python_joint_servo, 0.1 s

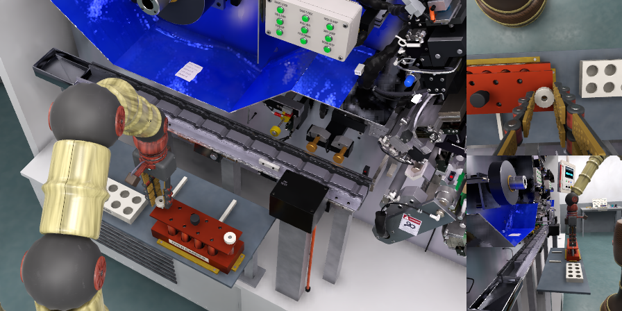R joints -41 17 37 90 1 36 23, 445 360 129, -1 0 -100, -29 96 0, 27. Torso joints 260. Base. Camera -29 -457 1428, 42 47 -78, 73 -68 -2
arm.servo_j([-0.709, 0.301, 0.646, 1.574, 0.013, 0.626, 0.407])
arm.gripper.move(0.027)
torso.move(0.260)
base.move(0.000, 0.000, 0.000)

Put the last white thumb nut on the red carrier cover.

arm.servo_j([-0.710, 0.309, 0.649, 1.570, 0.014, 0.619, 0.407])
arm.gripper.move(0.000)
